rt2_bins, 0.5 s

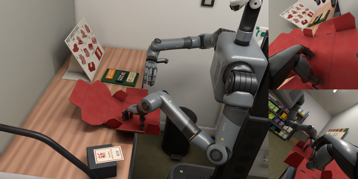R 422 -124 119, 0 63 -77, 0 77 63, 50, tips 17 13 124, 27 80 125, 6 80 124, -16 80 121. L 474 103 18, 2 0 -100, -73 68 -1, 78, tips 16 1 123, 28 -93 125, 6 -94 124, -17 -95 121. Base. Camera 389 1146 931, 8 -82 -56, -99 -14 6

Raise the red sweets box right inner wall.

0 148 49 97 128 128 128 120 128 128 128 128 128 128 128 128 128 128 128 128 128 128 128 128 128 128 46 128 128 128 128 128 128 128 128 128 128 128 128 128 128 128
